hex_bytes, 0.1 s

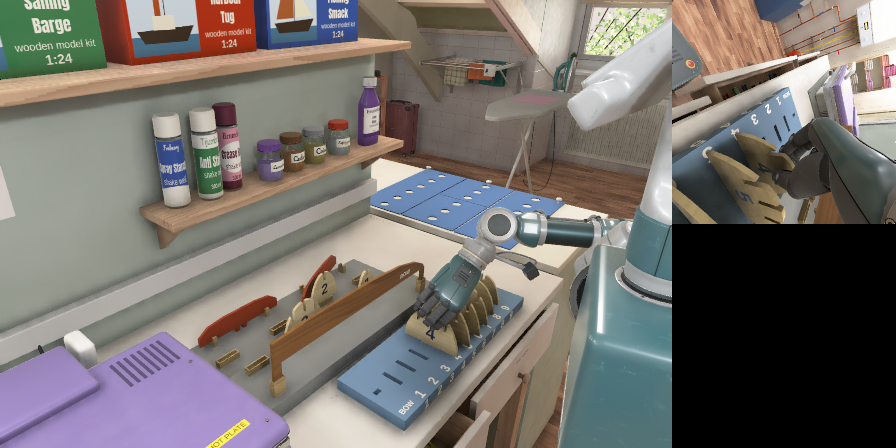R 198 598 825, -40 88 26, -45 6 -89, 4, tips 15 37 124, 20 58 126, 4 55 125, -12 51 122, -28 60 110. Base. Camera 686, 0 42 91, 100 0 0

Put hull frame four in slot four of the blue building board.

7B57F3776800800800E428007DF8008008218008008227FF8008297FF800828800800800800
